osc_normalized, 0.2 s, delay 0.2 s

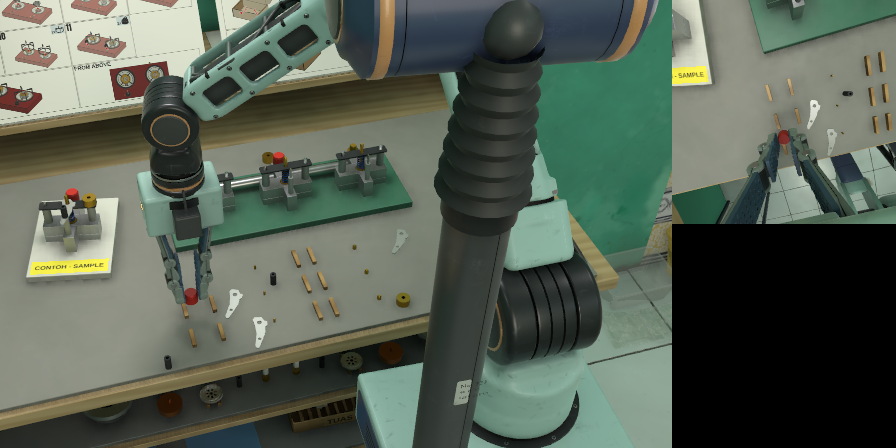R 338 332 75, 0 0 -100, 7 -100 0, 18. Camera -565 379 979, 72 -20 -66, -24 -97 2

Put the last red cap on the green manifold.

[0.190, -0.209, 0.073, 0.000, 0.000, 0.000, 0.83]
